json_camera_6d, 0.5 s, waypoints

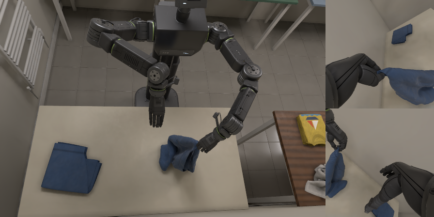R -18 26 945, -12 40 91, 7 92 -39, 81, tips 13 -10 103, 18 89 104, 3 90 105, -11 90 102, -24 88 86. L 186 175 1067, -12 40 91, 82 -47 32, 0, tips 15 -41 101, 14 -53 106, 4 -43 103, -10 -42 102, -23 -44 92. Base. Camera 1445, 12 -40 -91
{"right": {"position": [-0.018, 0.026, 0.945], "rotation": [0.990, -0.018, 0.142, 0.073, 0.916, -0.394], "gripper": 0.081, "thumb": [0.013, -0.010, 0.103], "index": [0.018, 0.089, 0.104], "middle": [0.003, 0.090, 0.105], "ring": [-0.011, 0.090, 0.102], "little": [-0.024, 0.088, 0.086]}, "left": {"position": [0.186, 0.175, 1.067], "rotation": [-0.558, -0.784, 0.273, 0.821, -0.473, 0.320], "gripper": 0.000, "thumb": [0.015, -0.041, 0.101], "index": [0.014, -0.053, 0.106], "middle": [0.004, -0.043, 0.103], "ring": [-0.010, -0.042, 0.102], "little": [-0.023, -0.044, 0.092]}, "base": [0.000, 0.000, 0.000]}

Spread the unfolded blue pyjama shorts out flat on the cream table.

{"right": {"position": [-0.016, 0.020, 0.934], "rotation": [0.990, -0.017, 0.142, 0.073, 0.916, -0.395], "gripper": 0.081, "thumb": [0.013, -0.010, 0.103], "index": [0.018, 0.089, 0.104], "middle": [0.003, 0.090, 0.105], "ring": [-0.011, 0.090, 0.102], "little": [-0.024, 0.088, 0.086]}, "left": {"position": [0.188, 0.169, 1.055], "rotation": [-0.558, -0.784, 0.272, 0.821, -0.473, 0.320], "gripper": 0.000, "thumb": [0.017, -0.062, 0.089], "index": [0.017, -0.031, 0.097], "middle": [0.004, -0.037, 0.101], "ring": [-0.010, -0.043, 0.102], "little": [-0.023, -0.045, 0.092]}, "base": [0.000, 0.000, 0.000]}
